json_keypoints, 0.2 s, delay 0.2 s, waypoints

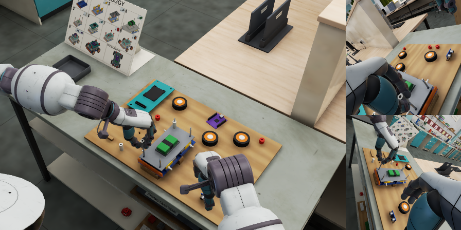R 633 -250 990, 0 0 -100, 71 70 0, 85, tips 21 6 153, 34 110 155, 9 111 155. L 697 45 907, 5 -3 -100, -86 51 -6, 3, tips 21 -46 153, 34 -69 155, 9 -70 154. Base. Camera 111 -545 1905, 54 42 -72, 61 -79 0
{"right": {"points": [632.5, -250.0, 1109.6, 595.6, -287.0, 989.6, 670.2, -213.7, 989.6], "thumb": [21.4, 5.6, 153.2], "index": [33.8, 110.4, 154.5], "middle": [8.9, 110.9, 154.5]}, "left": {"points": [690.1, 48.6, 1026.5, 686.9, 50.4, 906.0, 706.4, 38.8, 907.5], "thumb": [21.2, -46.4, 153.2], "index": [34.0, -68.6, 154.8], "middle": [9.2, -70.5, 154.1]}, "base": [0.0, 0.0, 0.000]}

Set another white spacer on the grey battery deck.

{"right": {"points": [632.7, -249.8, 1109.4, 595.9, -286.6, 989.4, 670.4, -213.5, 989.5], "thumb": [21.5, 5.8, 153.2], "index": [33.8, 111.1, 154.5], "middle": [8.9, 110.7, 154.5]}, "left": {"points": [690.5, 46.2, 1025.8, 688.5, 47.2, 905.4, 705.7, 37.0, 906.6], "thumb": [22.1, -51.8, 151.8], "index": [33.0, -65.1, 153.7], "middle": [9.1, -68.3, 153.1]}, "base": [0.1, -0.4, 0.000]}
